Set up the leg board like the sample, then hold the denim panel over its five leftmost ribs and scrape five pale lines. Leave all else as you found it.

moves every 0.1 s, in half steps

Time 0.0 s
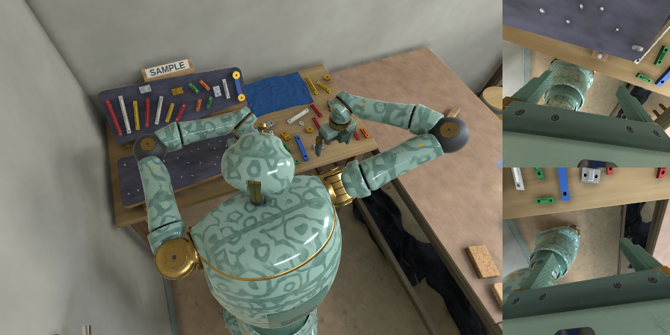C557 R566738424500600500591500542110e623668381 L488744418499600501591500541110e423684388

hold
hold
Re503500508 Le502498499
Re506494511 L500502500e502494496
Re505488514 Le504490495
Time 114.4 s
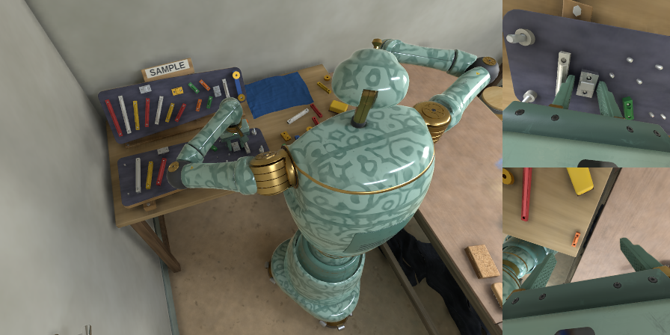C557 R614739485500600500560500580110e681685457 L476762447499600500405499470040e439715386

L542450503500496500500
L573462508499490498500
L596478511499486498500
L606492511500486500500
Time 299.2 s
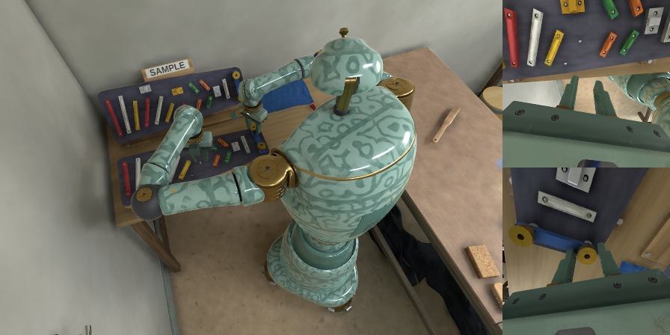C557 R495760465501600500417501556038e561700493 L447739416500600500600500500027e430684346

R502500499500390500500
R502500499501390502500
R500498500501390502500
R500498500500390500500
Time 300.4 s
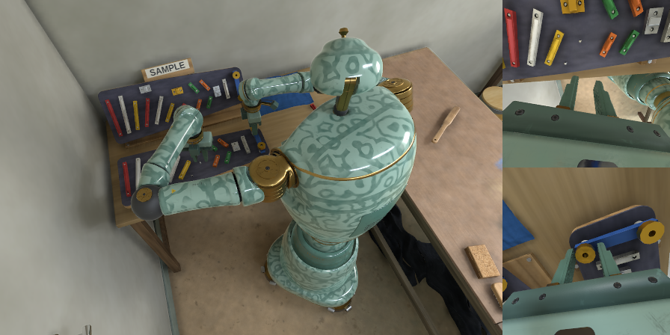C557 R495760465501600499528499404038e563717488 L448739416500600500600500500027e430684346

R503498500500390500500
R502500499501418502500
R500500500501462502500
hold
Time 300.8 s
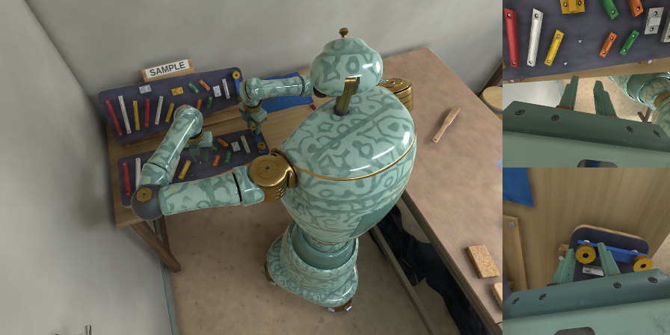C557 R495760465501600500569499428038e563720486 L448739416500600500600500500027e430684346

R500498500500500500462
hold
hold
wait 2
R502500499500528500500
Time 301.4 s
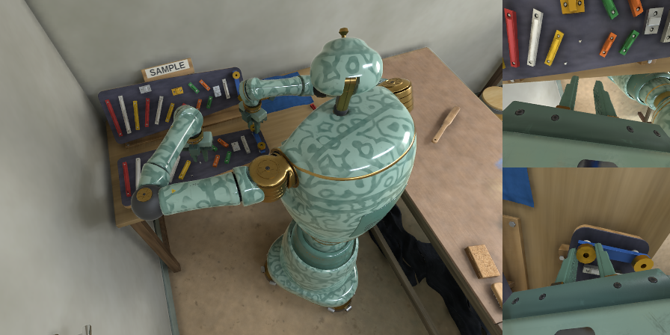C557 R495760465501600500569500428030e563720486 L448739416500600500600500500027e430684346

R502500499500572500500e499488506
R500500497500602500500
R500500497500610500500
R500500497498610501500
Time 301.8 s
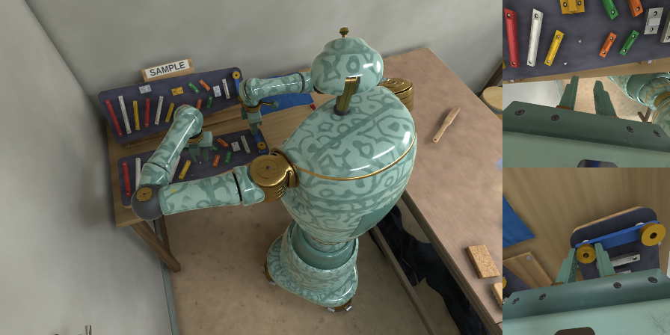C557 R495760465501600500511500401030e563716488 L448739416500600500600500500027e430684346

R502500496498610501500
R502500496498610501500e500482510
R502500496498610501500
R502500496498610501500
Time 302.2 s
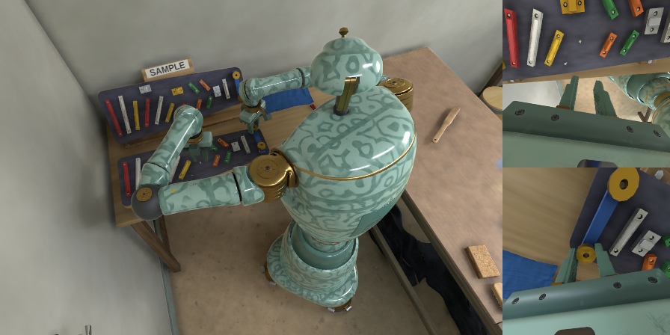C557 R495760465501600500435501424030e563711490 L447739416500600500600500500027e430684346

R502500496498610501500
R502500496498610501500
R501500494498610501500e500482507
R501500494498612501500
